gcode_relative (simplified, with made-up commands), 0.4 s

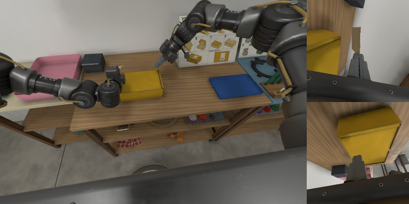R 650 -106 146, 5 57 -82, -100 0 -5, 0. L 618 99 161, 96 -5 -27, 27 -2 96, 0. Base. Head -8 55. Camera 122 -10 569, 57 -8 -82, -14 -99 0

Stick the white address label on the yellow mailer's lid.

T1 G91 G1 X0.8 Y12.0 Z-2.9 A0.0 B0.0 C0.0 S0.2
T2 G91 G1 X-29.2 Y-84.6 Z-5.9 A0.6 B0.8 C2.5 S0.3
